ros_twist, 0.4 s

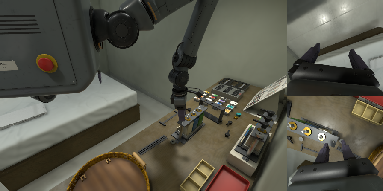R 60 -512 982, -8 -19 -98, -90 43 0, 41. L 505 -1 1004, 0 0 -100, 0 100 0, 94. Base. Camera -453 -250 1423, 85 -11 -51, -13 -99 -1

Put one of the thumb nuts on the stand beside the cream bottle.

right_twist: {linear: {x: -0.035, y: 0.064, z: -0.066}, angular: {x: -0.11, y: 0.02, z: 1.36}}
right_gripper: {position: 0.041}
left_twist: {linear: {x: 0.000, y: 0.000, z: 0.000}, angular: {x: 0.00, y: 0.00, z: 0.00}}
left_gripper: {position: 0.094}
cmd_vel: {linear: {x: 0.000, y: 0.000}, angular: {z: 0.000}}
